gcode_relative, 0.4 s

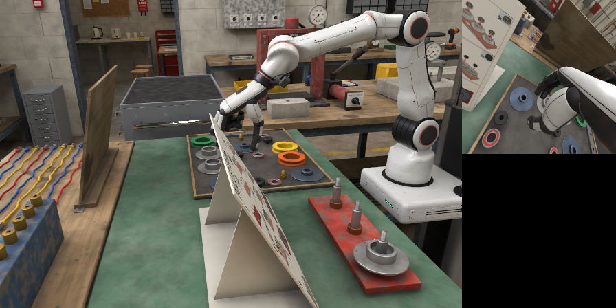R 693 88 119, -2 0 -100, 99 -10 -2, 63, tips 21 24 176, 34 109 178, 9 109 178, -14 57 94, -30 55 84. Base. Camera 854 1090 501, -12 -92 -37, -99 14 -3

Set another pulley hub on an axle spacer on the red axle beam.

G91 G1 X50.3 Y-61.3 Z-18.2 A0.5 B-0.1 C2.7 S63.3
